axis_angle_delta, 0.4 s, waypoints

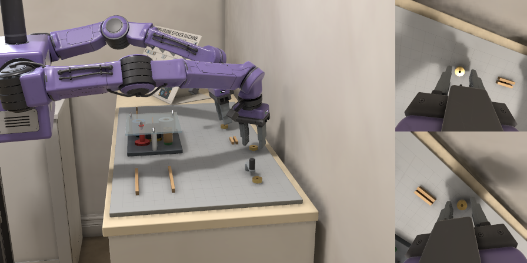R 710 -168 39, 14 15 -98, 73 -68 0, 44. L 681 52 49, 21 0 -98, 4 -100 1, 44. Base. Camera 230 -1585 574, 20 93 -32, 98 -22 -2

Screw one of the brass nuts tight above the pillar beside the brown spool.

right position: 0.1 0.0 -1.0; rotation: -0.18 -0.39 0.90 0.8
left position: 0.0 0.0 0.0
